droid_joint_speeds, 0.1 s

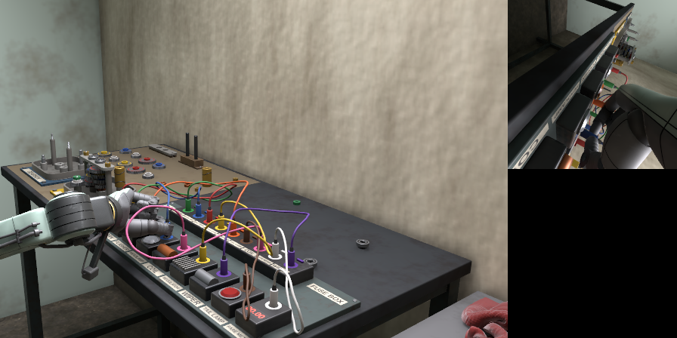R joints 67 -15 125 66 -73 -144, 426 -287 64, 73 -61 -30, 63 78 -4, 0, tips 23 43 128, 25 67 131, 8 54 76, -14 52 67. Torso joints 624. Base. Camera -471 -829 476, 89 36 -27, 38 -93 2

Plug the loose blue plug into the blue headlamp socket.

[0.02, -0.02, -0.07, 0.04, 0.01, -0.10, 1.00, 0.000, 0.000, 0.000, 0.000, 0.000, 0.000, 0.000, 0.000, 0.000, 0.000, 0.000, 0.000, 0.000, 0.000, 0.000, 0.00]
